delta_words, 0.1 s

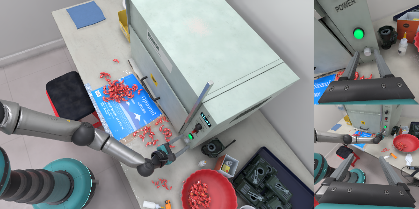R -158 537 -170, 21 60 77, 84 29 -46, 80. L 179 864 210, 76 36 54, 48 26 -84, 45. Camera 1699, 6 91 42, 100 -6 0

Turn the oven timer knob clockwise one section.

R right 0 L left 21 up 32 near 14 tipnear 2 tipright 2
